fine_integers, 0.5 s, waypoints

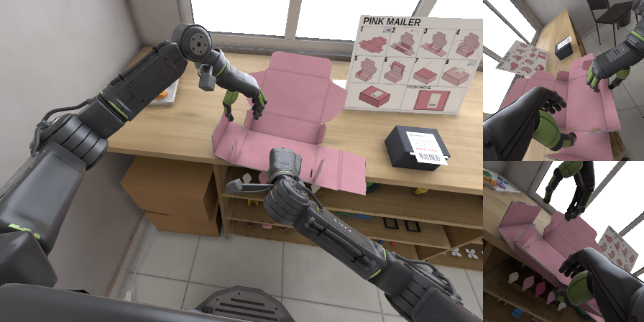R 463 -30 850, 36 -1 -93, 93 -1 36, 30, tips 15 24 124, 21 69 125, 4 69 126, -12 70 122, -28 72 109. L 558 70 953, 0 0 -100, -31 95 0, 54, tips 15 -12 124, 21 -81 125, 4 -82 126, -13 -82 122, -27 -84 110. Base. Head 8 53. Camera 97 11 1369, 59 8 -80, 14 -99 0
46327,-2991,84972,20284,20063,3706,3033,1495,2391,12415,2070,6920,12539,393,6929,12563,-1241,7004,12163,-2798,7162,10897,55775,7043,95254,-5007,30998,12,5422,1498,-1221,12425,2088,-8115,12533,388,-8173,12562,-1272,-8193,12179,-2740,-8414,10953,0,0,0,1412,9241

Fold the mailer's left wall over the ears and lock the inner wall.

46048,-4066,90055,19376,21579,3278,5387,1495,1206,12414,2070,8100,12538,394,8097,12560,-1241,8108,12165,-2707,8324,10909,55767,7061,95256,-5006,30997,31,5444,1503,-1217,12425,2082,-8089,12515,390,-8160,12571,-1268,-8212,12181,-2722,-8335,10950,-19,6,-2,1429,9219
